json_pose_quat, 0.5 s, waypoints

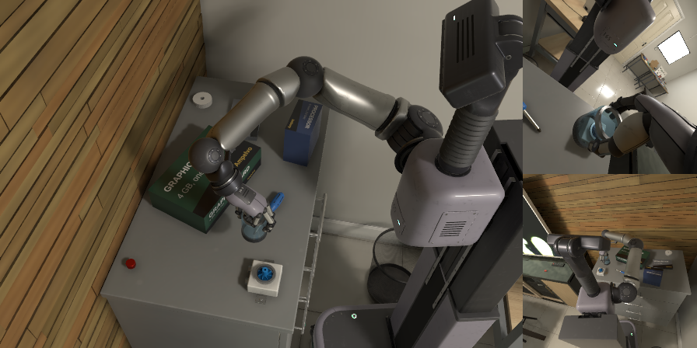R 442 -3 154, 0 -1 -100, -87 48 -1, 50, tips 13 8 105, 20 71 105, 5 70 105, -8 37 47. Base. Camera 464 620 1048, -4 -64 -76, -100 5 1
{"arm": {"position": [0.442, -0.003, 0.154], "rotation": [0.000, -0.508, 0.861, -0.004], "gripper": 0.050, "thumb": [0.013, 0.008, 0.105], "index": [0.020, 0.071, 0.105], "middle": [0.005, 0.070, 0.105], "ring": [-0.008, 0.037, 0.047]}, "base": [0.000, 0.000, 0.000]}

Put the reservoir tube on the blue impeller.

{"arm": {"position": [0.419, 0.066, 0.108], "rotation": [0.001, -0.719, 0.694, -0.001], "gripper": 0.035, "thumb": [0.013, 0.019, 0.104], "index": [0.020, 0.066, 0.105], "middle": [0.005, 0.065, 0.104], "ring": [-0.008, 0.037, 0.046]}}
